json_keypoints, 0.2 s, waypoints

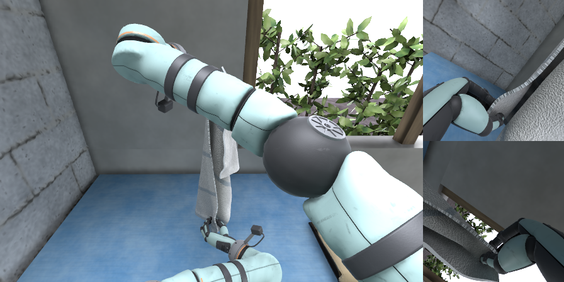R 604 -15 1408, 28 -92 -26, 96 29 0, 0, tips 16 33 104, 18 44 105, 3 38 105. L 555 -4 978, 98 14 -14, 14 -99 0, 1, tips 14 -35 102, 17 -46 103, 3 -50 103. Base. Head 0 26. Camera 107 0 1501, 88 0 -47, 0 -100 0
{"right": {"points": [570.4, 95.5, 1439.7, 594.2, -18.3, 1408.1, 613.3, -12.5, 1408.1], "thumb": [16.3, 33.0, 104.1], "index": [17.5, 43.9, 104.5], "middle": [3.5, 38.0, 104.8]}, "left": {"points": [437.4, -20.7, 994.2, 556.5, -14.5, 977.6, 553.5, 6.3, 977.6], "thumb": [13.5, -34.8, 101.7], "index": [17.0, -46.4, 103.4], "middle": [3.3, -50.3, 103.1]}, "base": [0.0, 0.0, 0.000], "head": [0.002, 0.449]}

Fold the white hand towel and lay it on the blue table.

{"right": {"points": [570.0, 96.0, 1440.8, 593.4, -17.7, 1408.6, 612.6, -12.0, 1408.8], "thumb": [19.8, 71.9, 78.0], "index": [15.6, 20.3, 89.2], "middle": [4.8, 24.7, 95.8]}, "left": {"points": [437.3, -20.8, 994.3, 556.4, -14.0, 977.7, 553.6, 5.8, 977.6], "thumb": [18.5, -64.5, 82.4], "index": [16.4, -24.1, 91.3], "middle": [4.3, -39.3, 99.1]}, "base": [0.0, 0.1, 0.000], "head": [0.009, 0.450]}
